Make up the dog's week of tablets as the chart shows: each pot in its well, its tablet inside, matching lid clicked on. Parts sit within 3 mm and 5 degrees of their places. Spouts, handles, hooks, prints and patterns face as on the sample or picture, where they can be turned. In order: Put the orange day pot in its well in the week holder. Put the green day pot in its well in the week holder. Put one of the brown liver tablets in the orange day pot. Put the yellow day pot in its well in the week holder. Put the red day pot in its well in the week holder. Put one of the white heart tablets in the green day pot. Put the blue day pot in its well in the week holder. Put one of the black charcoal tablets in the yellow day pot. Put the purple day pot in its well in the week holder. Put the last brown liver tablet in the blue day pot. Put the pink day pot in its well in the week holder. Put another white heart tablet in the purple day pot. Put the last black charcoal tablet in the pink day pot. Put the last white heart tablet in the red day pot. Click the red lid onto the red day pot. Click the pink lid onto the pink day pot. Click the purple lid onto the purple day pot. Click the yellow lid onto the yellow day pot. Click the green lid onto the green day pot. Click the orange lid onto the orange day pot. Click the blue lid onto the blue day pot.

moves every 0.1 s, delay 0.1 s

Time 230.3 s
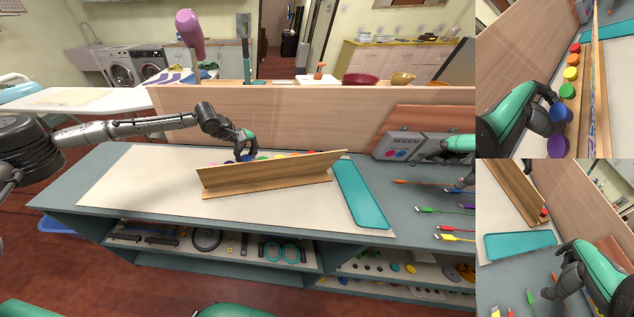C543 R627583318500600500446500584052t515501624i515593626m506544574r490540566l478540559e627538217 L506595350508600499427505431039t516482624i524428625m506427625r490457556l478458551e409539298 E512534

L501504496504500501500
L500504499
L499503502
L499503504499500500500
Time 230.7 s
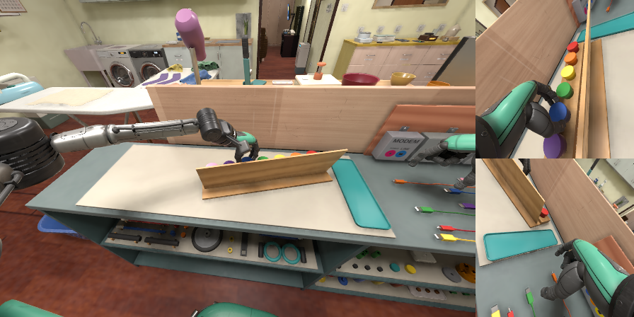C543 R627583318500600500446500584052t515501624i515593626m506544574r490540566l478540559e627538217 L507597349506600503427507431039t516482624i524428625m506427625r490457556l478458551e408539297 E512534

L500503503496500500500
L500503503492500500500
L500503502490500500500
L500503502489500500500
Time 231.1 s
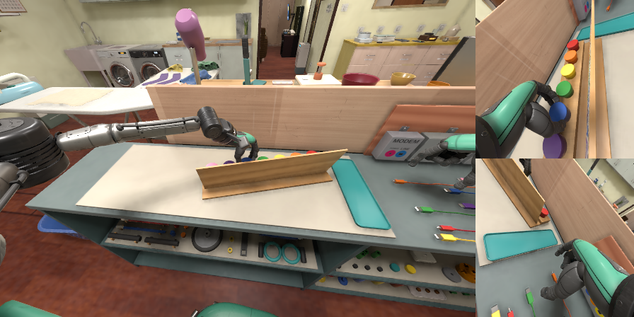C543 R627583318500600500446500584052t515501624i515593626m506544574r490540566l478540559e627538217 L507598350506600496427502431039t517482624i524428625m506427625r490457556l478458551e410540298 E512534

L500502501493500500500
L500500500497500500500t499488498
hold
hold
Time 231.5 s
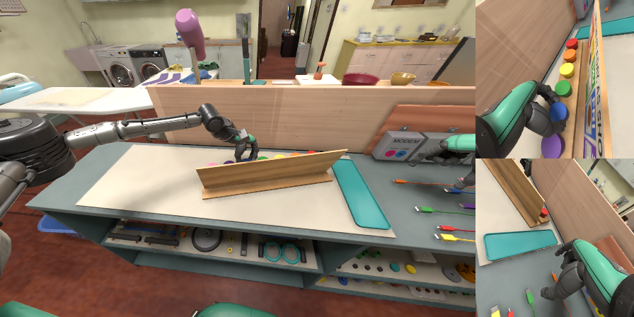C543 R627583318500600500446500584052t515501624i515593626m506544574r490540566l478540559e627538217 L507599350506599487427496431039t516481624i524428625m506427625r490457556l478458551e412540299 E512534

hold
hold
hold
L500499500500501500500t500494499i500503499m500503499
L500499500500502500500t500499500i500501500m500501500
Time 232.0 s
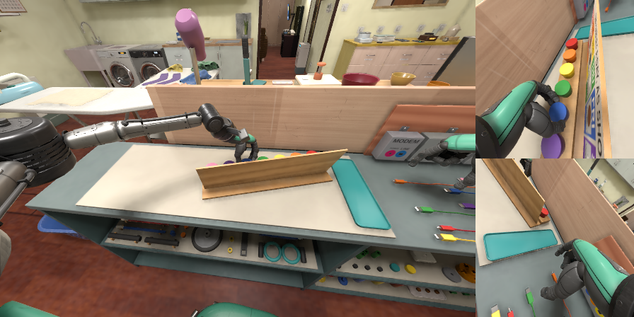C543 R627583318500600500446500584052t515501624i515593626m506544574r490540566l478540559e627538217 L507599350506599488427496431039t515481624i524428625m506427625r490457556l478458551e412540299 E512534

Lt500501500i500499500m500499500
Lt500501500i500498500m500498500
L500498499t500502500i500497500m500497500
L500495499501500500500t500502500i500497500m500497500
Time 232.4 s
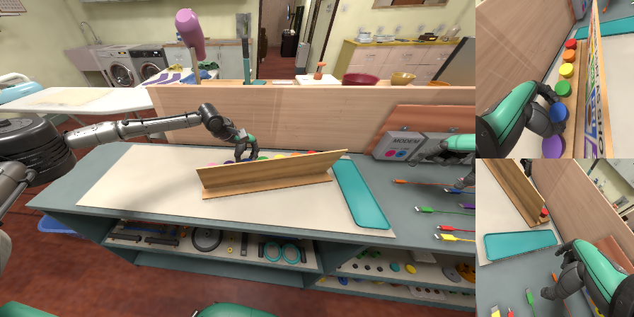C543 R627583318500600500446500584052t515501624i515593626m506544574r490540566l478540559e627537217 L507599350506599487426496433043t515484624i524426625m506425625r490457556l478458551e412540299 E512534

L500491499507500503500t500504500i500494500m500495500r500501502l501502502
L499489496512500506500t500503500r500502506l500501503e497487499
L489491486510500505500r500501505l501502505
L478497478r500501503l500500504
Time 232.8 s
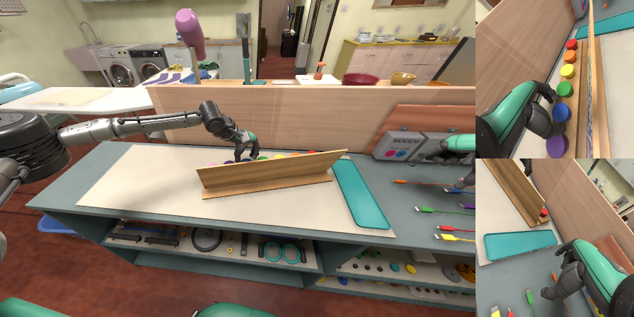C543 R627583318500600500446500584052t515501624i515593626m506544574r490540566l478540559e627537217 L506595349501600498426499432052t515487624i524421625m506420625r490459560l478459554e411538299 E512534

L480507483r500500502l500500502
L491515492r500500502l500500502
L499518499r500500503
L500519500
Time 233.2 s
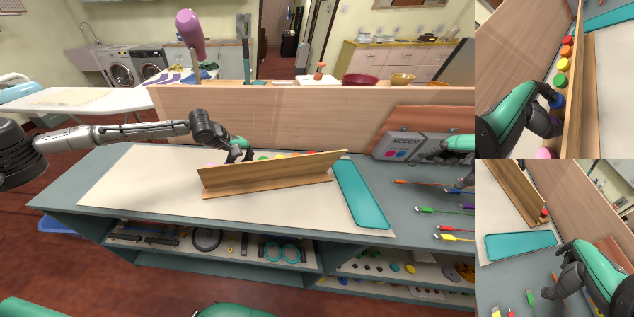C543 R627583318500600500446500584052t515501624i515593626m506544574r490540566l478540559e628538218 L500597345501600501426501432052t515487624i524421625m506421625r490459563l478460557e405538295 E512534

L499519499t500499500i499498501m500498501r500500502l501500501
L498516499i500496501m500496502
L498503500m501496502r500501501l500500501
L498490500i500495501m501496502r500501501l500501501
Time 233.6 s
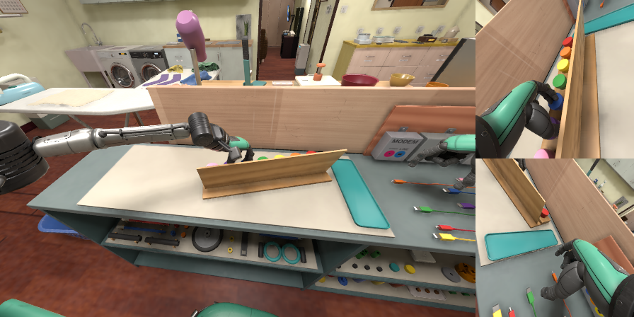C542 R627583318500600500446500584052t515501624i515593626m506544574r490540566l478540559e627538218 L501598345503600502426504432050t515487624i524422625m506422624r490459565l479460558e404539295 E512534

L499483501i500496501m501496502
L499477500i500499500m500499500e500488500
L493471499i500501500m500501499e496486497
L487463500i500502500e491485493
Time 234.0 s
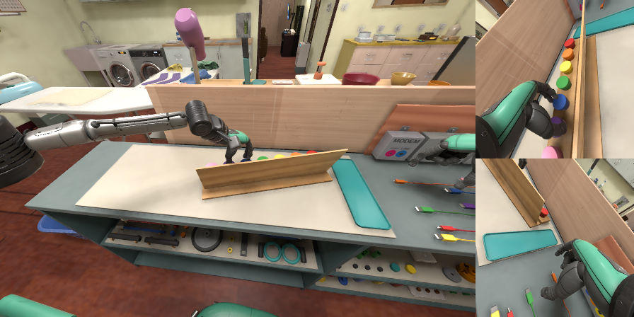C543 R627583318500600500446500584052t515501624i515593626m506544574r490540566l478540559e627538217 L499591344500600500426500432054t515487624i524418626m507418626r490460566l478461559e403536294 E512534

L482458502e488485490
L481457502
L482461502
L486468501
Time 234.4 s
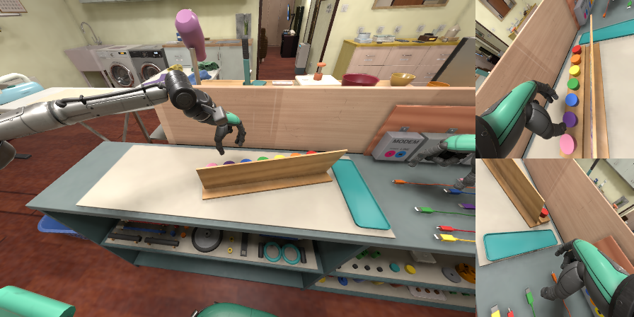C543 R627583318500600500446500584052t515501624i515593626m506544574r490540566l478540559e627538217 L493575345500600500426500432053t515487624i524419626m507419625r490460566l478461559e399531291 E512534

L490477501
L494485501
L497493500
hold
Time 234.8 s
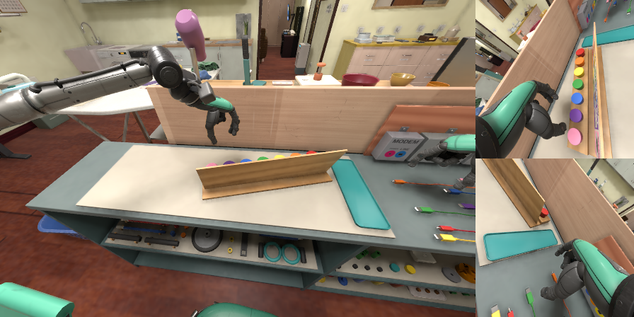C543 R627583318500600500446500584052t515501624i515593626m506544574r490540566l478540559e627538217 L489566345500600500426500433053t515487624i524419626m507419625r490460566l478461559e397528289 E512534

hold
L500500500
hold
hold
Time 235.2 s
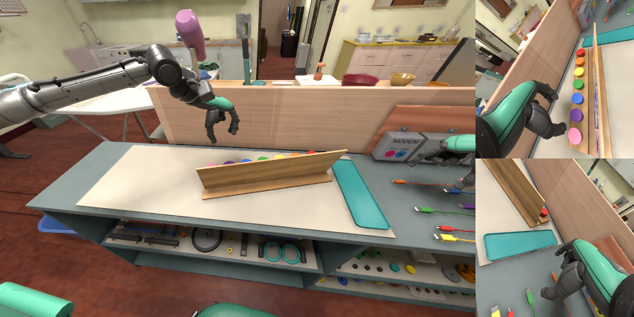C543 R627583318500600500446500584052t515501624i515593626m506544574r490540566l478540559e627538217 L489566345500600500426500433053t515487624i524419626m507419625r490460566l478461559e397528289 E512534

hold
hold
hold
hold
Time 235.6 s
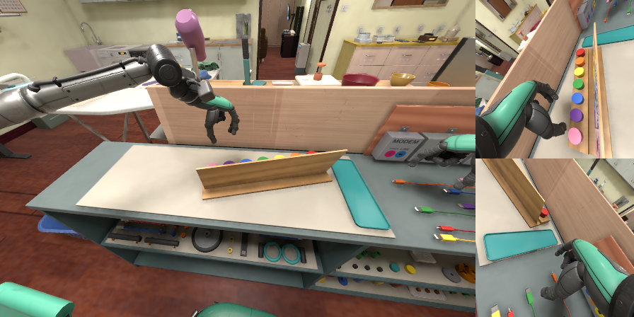C543 R627583318500600500446500584052t515501624i515593626m506544574r490540566l478540559e627538217 L489566345500600500426500433053t515487624i524419626m507419625r490460566l478461559e397528289 E512534

done
